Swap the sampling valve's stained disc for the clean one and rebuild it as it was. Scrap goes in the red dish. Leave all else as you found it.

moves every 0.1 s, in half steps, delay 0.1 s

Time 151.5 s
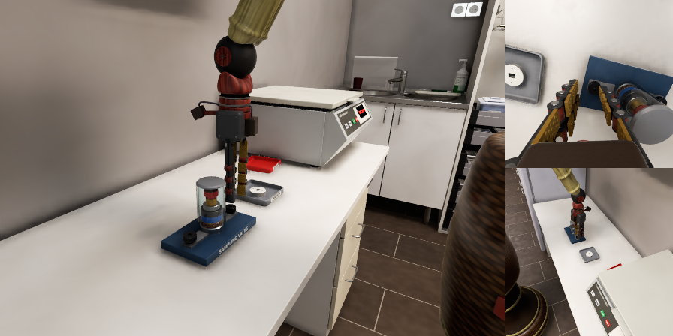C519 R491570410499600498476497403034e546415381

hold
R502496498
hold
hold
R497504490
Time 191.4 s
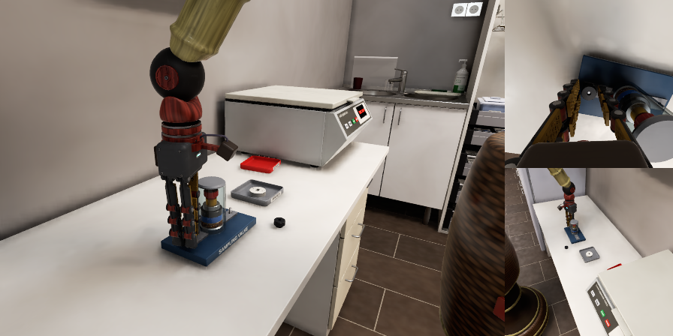C519 R473576378501600503536497593030e535423361

R502496500500624504500
R504496500502624504500
R504496500502624502500
R502496498502624504500
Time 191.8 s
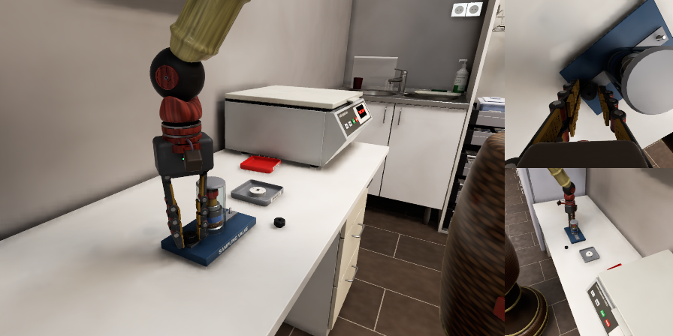C519 R473576378501600502596498530030e535424361

R502496498500624504500
R502496498500622504500
R504496500502622504500
R504498500502624504488
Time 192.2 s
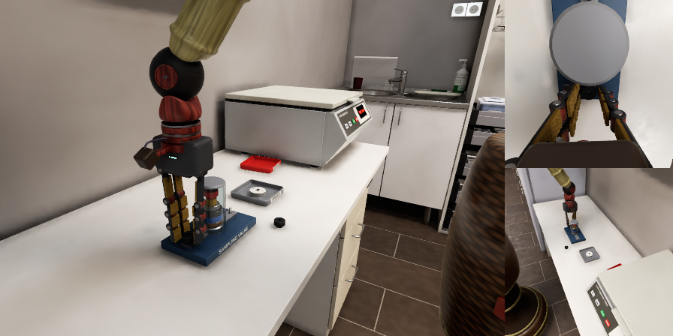C519 R472576378502600502583500444030e535424361

R502496500502624504500
R502496500502616504500
R502496498500574502500
hold
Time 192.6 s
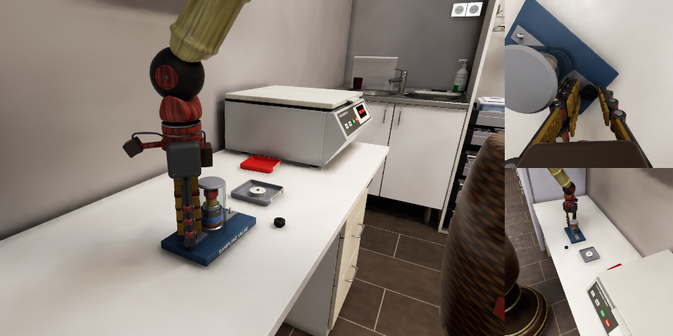C519 R473576378501600502510502401029e535424361

R502496500500504500500
hold
hold
hold
R502496500500450500500
